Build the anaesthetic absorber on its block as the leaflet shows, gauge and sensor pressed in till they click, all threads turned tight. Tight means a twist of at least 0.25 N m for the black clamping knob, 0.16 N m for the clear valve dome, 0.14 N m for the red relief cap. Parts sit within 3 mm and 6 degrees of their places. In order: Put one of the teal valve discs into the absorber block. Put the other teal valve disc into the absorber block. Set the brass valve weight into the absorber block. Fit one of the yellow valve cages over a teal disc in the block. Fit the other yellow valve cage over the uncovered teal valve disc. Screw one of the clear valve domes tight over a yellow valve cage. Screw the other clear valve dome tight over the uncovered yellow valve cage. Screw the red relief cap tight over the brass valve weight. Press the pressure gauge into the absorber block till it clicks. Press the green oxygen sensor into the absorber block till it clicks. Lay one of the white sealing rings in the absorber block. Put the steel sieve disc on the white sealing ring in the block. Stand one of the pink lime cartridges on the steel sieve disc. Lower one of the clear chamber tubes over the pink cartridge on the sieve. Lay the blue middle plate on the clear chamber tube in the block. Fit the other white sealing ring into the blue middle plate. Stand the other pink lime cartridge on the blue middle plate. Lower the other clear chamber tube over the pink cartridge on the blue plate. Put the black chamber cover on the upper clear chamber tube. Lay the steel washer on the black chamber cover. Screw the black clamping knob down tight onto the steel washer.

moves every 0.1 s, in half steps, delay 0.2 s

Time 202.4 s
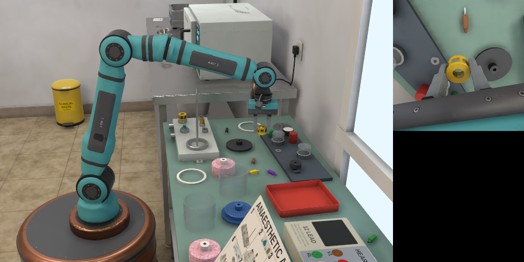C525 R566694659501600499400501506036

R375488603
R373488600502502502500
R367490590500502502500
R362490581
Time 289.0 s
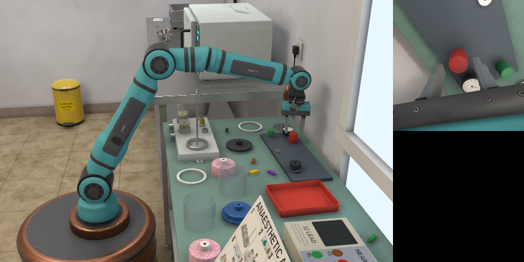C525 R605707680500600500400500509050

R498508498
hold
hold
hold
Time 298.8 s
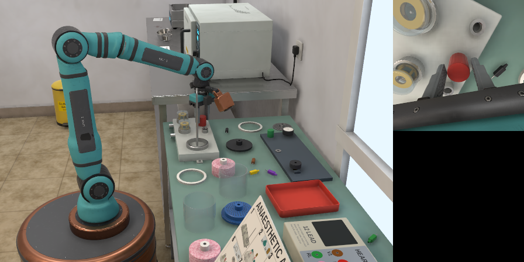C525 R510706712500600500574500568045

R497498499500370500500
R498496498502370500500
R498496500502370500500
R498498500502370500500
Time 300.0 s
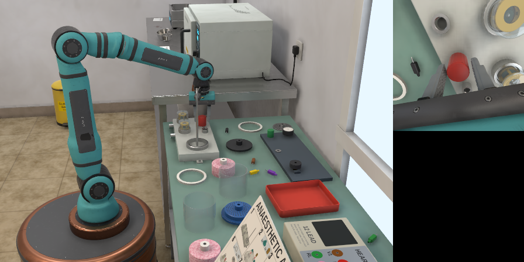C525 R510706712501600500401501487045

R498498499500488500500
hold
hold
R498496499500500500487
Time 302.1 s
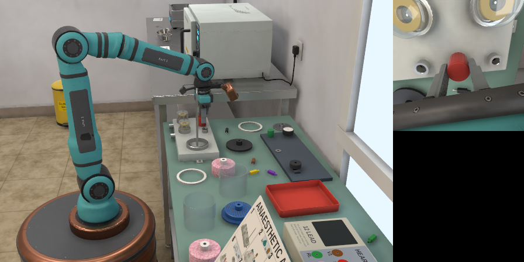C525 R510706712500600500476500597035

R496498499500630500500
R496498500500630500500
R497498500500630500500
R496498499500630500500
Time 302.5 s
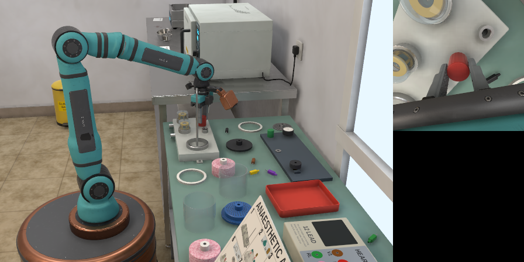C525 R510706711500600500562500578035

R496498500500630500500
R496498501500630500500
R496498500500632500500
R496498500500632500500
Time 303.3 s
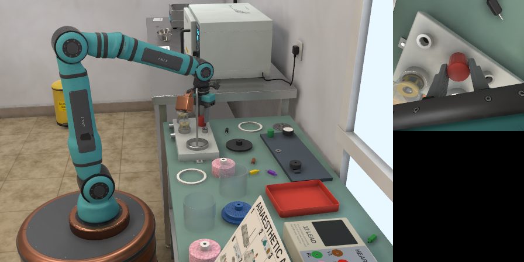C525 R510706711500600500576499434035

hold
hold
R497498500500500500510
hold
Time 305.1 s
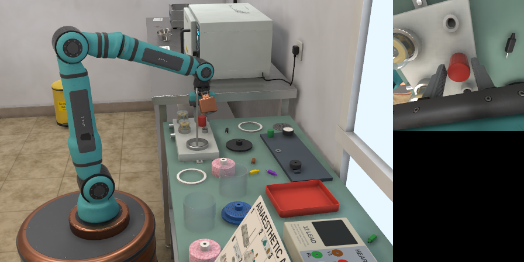C525 R510706712500600500597501524045

R498498499501370498500
R499498499500370500500
R499498498500370500500
R499498498500370500500
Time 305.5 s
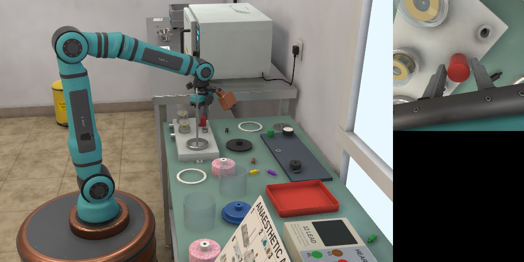C525 R510706712500600500550500587045

R498498498502370500500
R498498500502370500500
R498496500502370500500
R498498499500370500500
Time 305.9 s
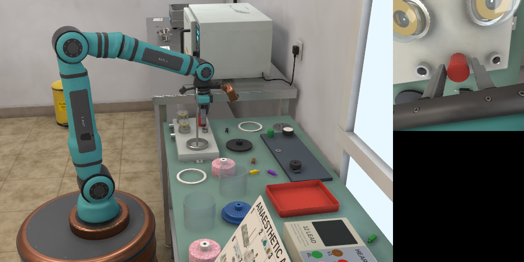C525 R510706712500600500472500596045

R498498499500370500500
R499498499500370500500
R499496498500370500500
R497498499500370500500
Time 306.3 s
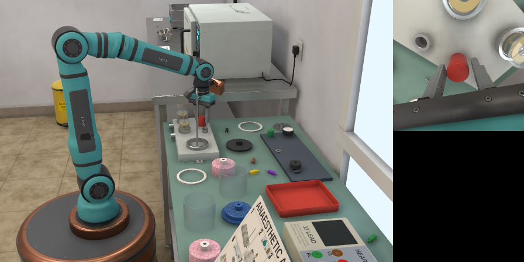C525 R510706712500600500411500546045

R498498498500376502500
R498498500500414502500
hold
R498498499500488500500
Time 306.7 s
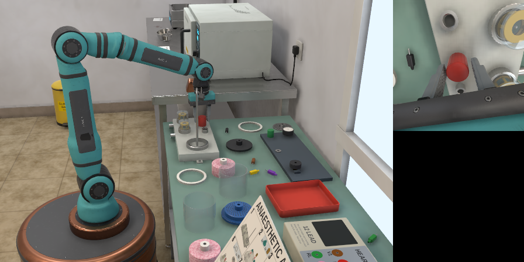C525 R510706712500600500405500470045

hold
hold
R498498499500500500487
hold
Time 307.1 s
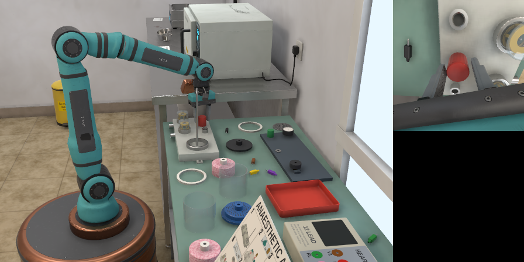C525 R510706712500600500408500460045

hold
hold
R498498499500508500500
R498498499500546500500
R498498499500588500500
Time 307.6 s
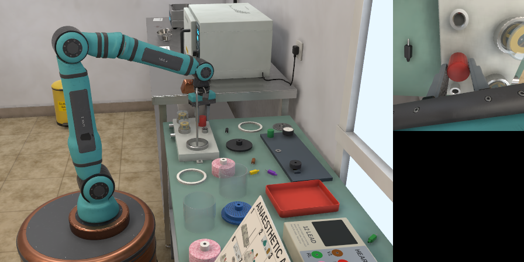C525 R510706712500600500408500460035

R498498499500618500500
R498498498500628500500
R498498498500630500500
R498498498500630500500
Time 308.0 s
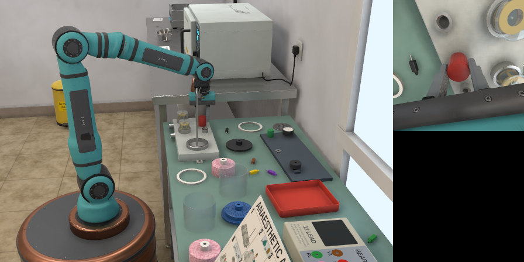C525 R510706712500600500400500502035

R497498497500630500500
R496498498500632500500
R496498499500632500500
R497498498500630500500
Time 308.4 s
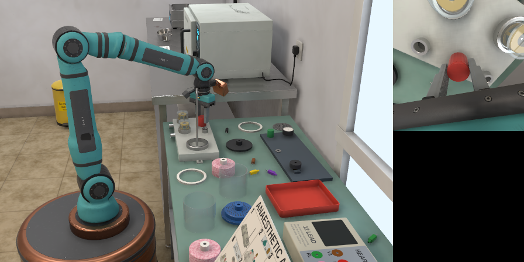C525 R510706712500600500432500573035

R496498499500630500500
R496498499500630500500
R496498498500630500500
R496498499500630500500
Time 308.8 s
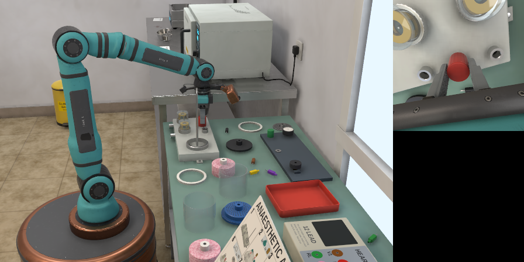C525 R510706712500600500507500600035

R496498500500630500500
R494498499500630500500
R496498499500630500500
R496498500500630500500
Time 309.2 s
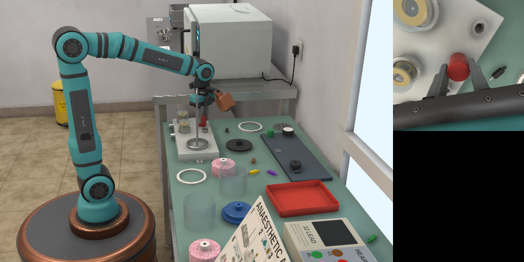C525 R510706711500600500577500564035

R496498501500630500500
R496498500500630500500
R496498500500630500500
R496498501500624500500
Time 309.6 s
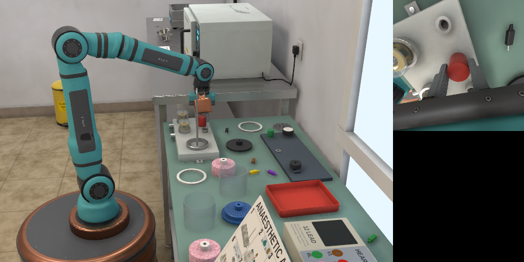C525 R510706711500600500599500489035

R496498500500586500500
R497498500
R497498500500512500500
hold
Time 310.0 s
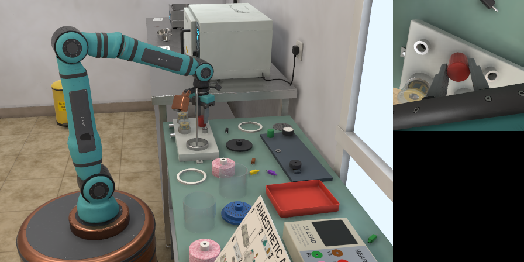C525 R510706711501600500570500429035

hold
R498498499500500500500
hold
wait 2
R498498499500500500510
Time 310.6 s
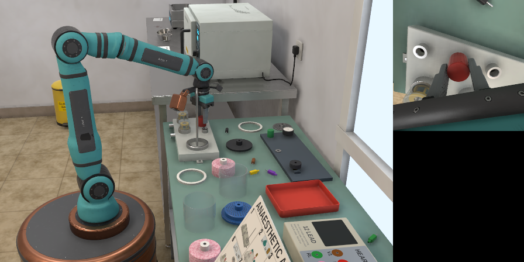C525 R510706711501600500562500421035

R497498500
R497498500500498500500
R497496500
hold
hold
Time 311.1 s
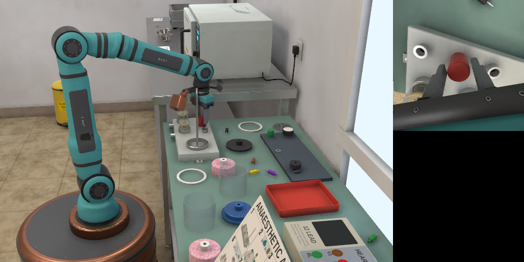C525 R510706712500600500562500421045

R498498499500498500500
R498498499500464500500
R498498499500420500500
R499498499500384500500
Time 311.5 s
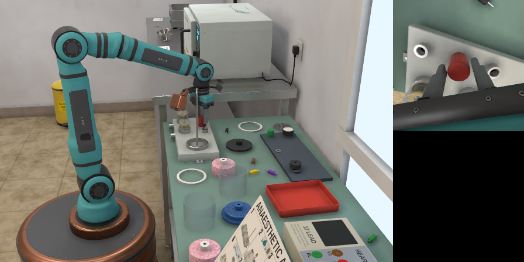C525 R510706712500600500563500423045

R497498500500372500500
R497498499500370500500
R497498499500368500500
R498498498500368498500
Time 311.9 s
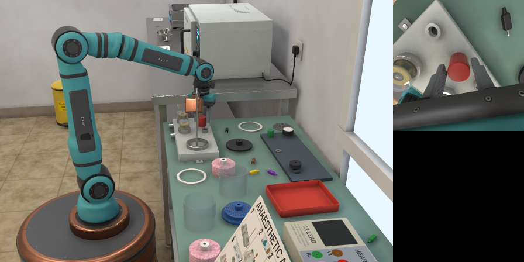C525 R510706712500600500598500480045

R498498500500368498500
R498498499501370498500
R500498500500370500500
R498498499500370500500
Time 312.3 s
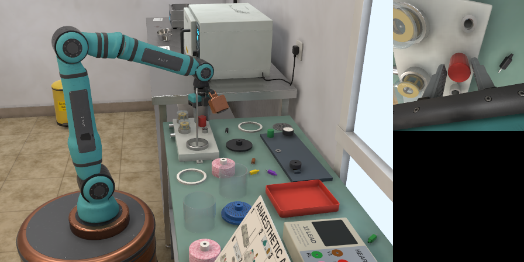C525 R510706712500600500582500558045

R499496498500368500500
R497496499502368499500
R498498500502368500500
R498498500502370500500
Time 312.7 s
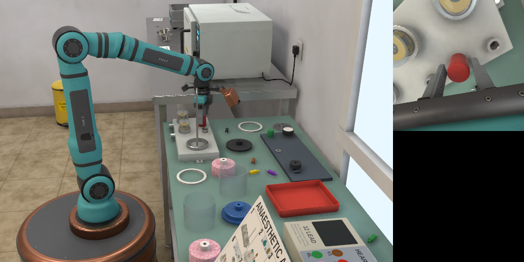C525 R510706712499600500514501599045

R498498500500370500500
R499498497501370498500
R498498499501368498500
R499498499500368500500
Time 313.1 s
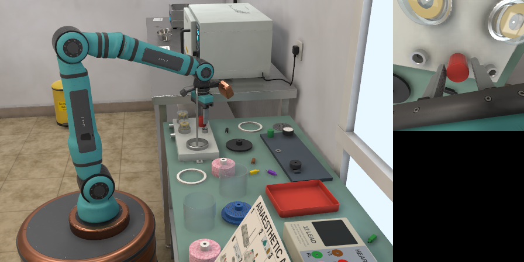C525 R510706712500600500446500584045

R499498498500368500500
R499498498501370502500
R498498498500370502500
R498496500500370502500
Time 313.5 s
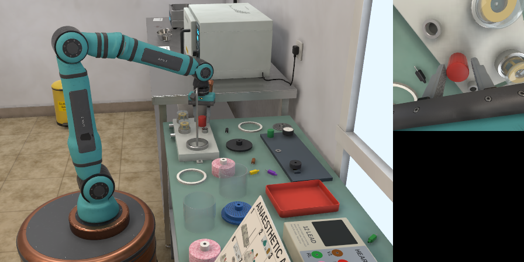C525 R510706712501600500400501508045

R498498500500372500500
R498498499500404500500
R498498499
hold
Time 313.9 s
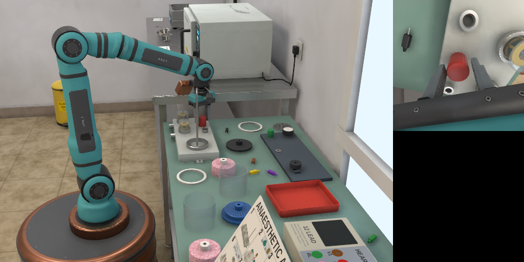C525 R510706712500600500424500435045

R499498499500498500500
R497498500
hold
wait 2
R499498499500500500487
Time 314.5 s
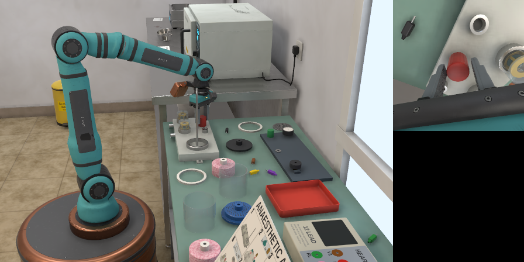C525 R510706712500600500434500425045

hold
hold
hold
R499498499500516500500
R499498499500558500500
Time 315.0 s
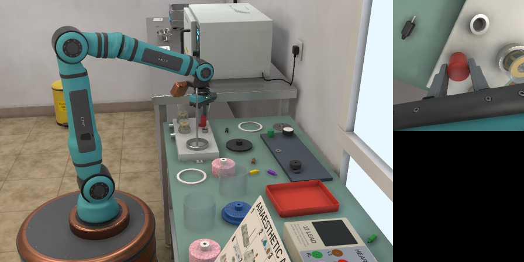C525 R510706712500600500434500425034

R499498499500596500500
R499498499500620500500
R498498499500626500500
R497498497500628500500
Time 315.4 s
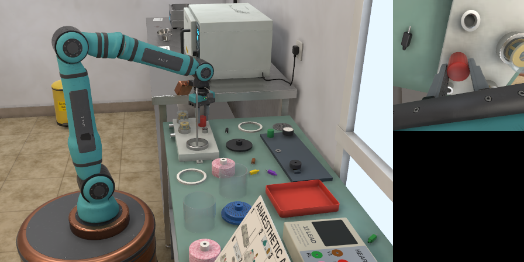C525 R510706712500600500415500447034

R496498497500628500500
R496498496500630500500
R497498497500630500500
R497498497500628500500
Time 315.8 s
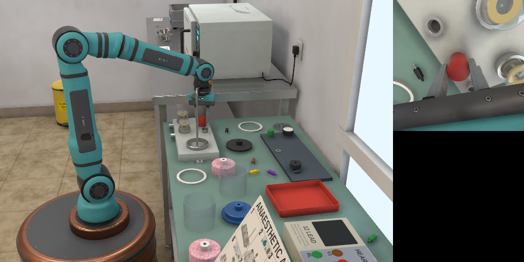C525 R510706712500600500402500522034

R495498496500628500500
R494498497500628500500
R495498497500628500500
R494498498500628500500
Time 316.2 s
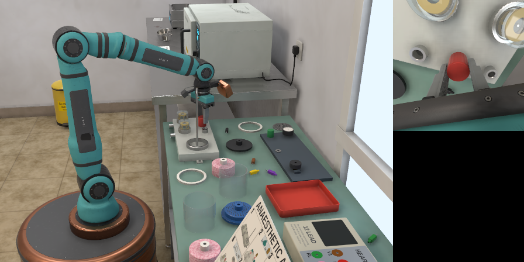C525 R510706712500600500439500580034

R494498499500628500500
R496498498500628500500
R496498499500628500500
R496498500500628500500
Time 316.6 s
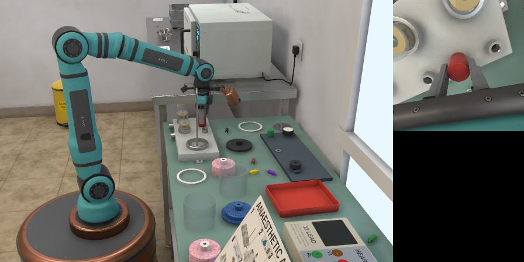C525 R510707712500600500524500597034

R494498499500624500500
R494498500500612500500
R496498500499598502500
R496498500499582502500
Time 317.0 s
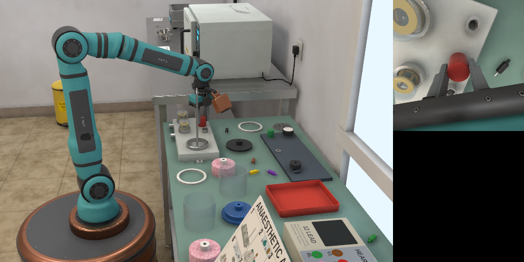C525 R510707711501600500586499552034

R496498499500572500500
R496498500500566500500
R496498500502564500500
R496498500502564500500
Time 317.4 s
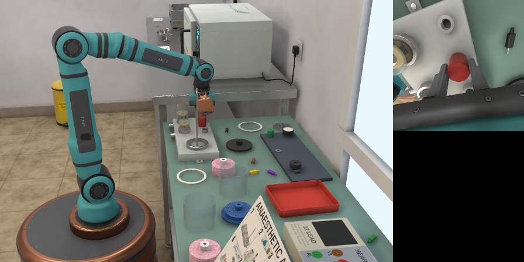C525 R510707711500600500600500499034

R496496499500556500500
R496496499501536502500
R495498498501518502500
hold
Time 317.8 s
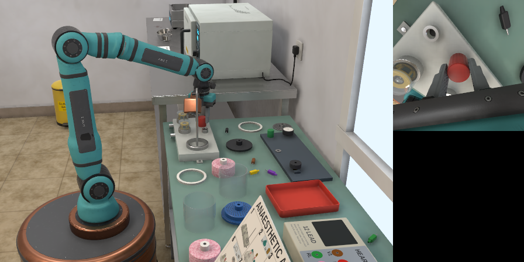C525 R510707712501600500593499463035

hold
R497498499500500500500
hold
hold
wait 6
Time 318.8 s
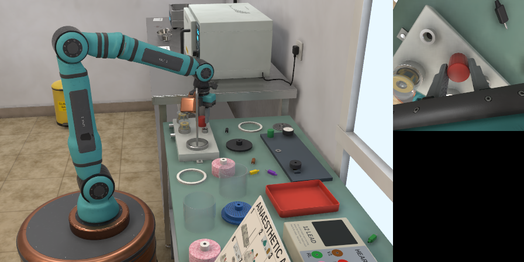C525 R510707712500600500590500456035

R497498499500500500528
hold
R496496497
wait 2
R497498499
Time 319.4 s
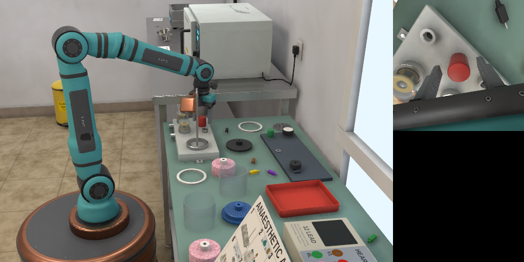C525 R510707712500600500590500456063

R498490501
R498472501
R502448499
R510428497
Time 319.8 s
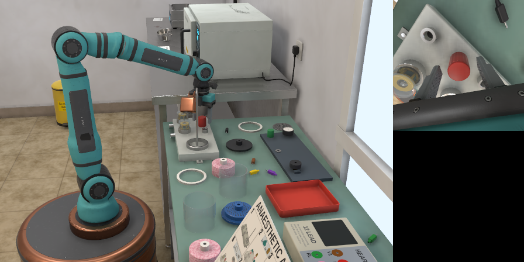C525 R510706712500600500590500456063

R530424494
R561436488
R590458484500496500500
R609478482500492500500
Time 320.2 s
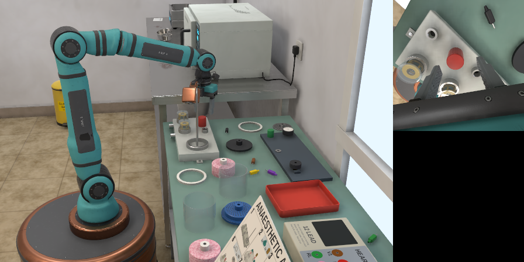C525 R512696711500600500590500456063

R620488482500490500500
R623494480500488500500
R624496479499486498500
R623500478499486498500
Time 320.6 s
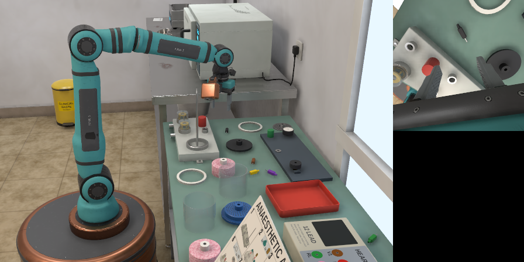C525 R533690708500600500592501460063

R623500479499486498500
R622504478499488498500
R624506480499488498500
R624508479499486498500
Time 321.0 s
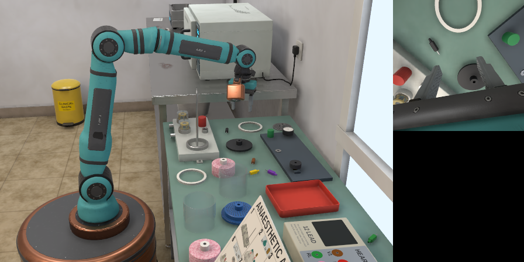C525 R555690705499600500595501468063

R623510479500486500500
R623510478500486500500
R621514480501488498500
R615520482501492498500
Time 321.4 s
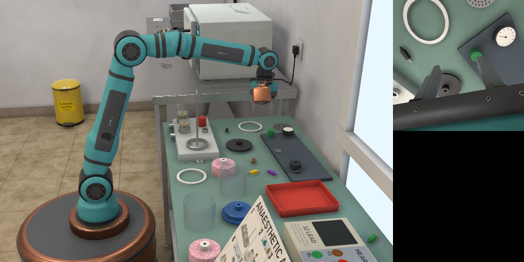C525 R575692702499600500597500475063

R599530483500494498500
R575542485
R547548491
R524542496
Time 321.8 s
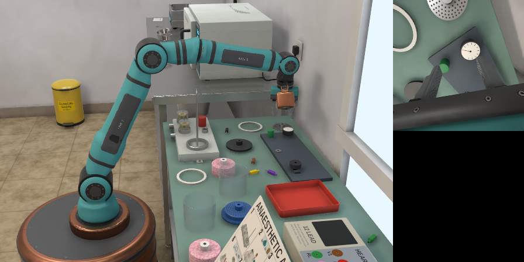C525 R598697698499600500598501482063

R509530496
R502516498
hold
hold
